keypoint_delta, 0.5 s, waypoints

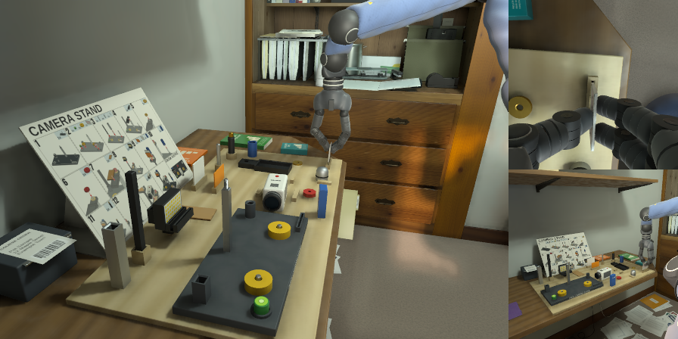R 241 380 1103, 4 100 -1, 96 -4 -26, 0, tips 0 -10 176, 15 10 178, -15 10 178. Base. Camera 461, 0 39 92, 100 0 0

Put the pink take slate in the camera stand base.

R477462452502500500502500500t500513494i500490496m500490496 B500500500
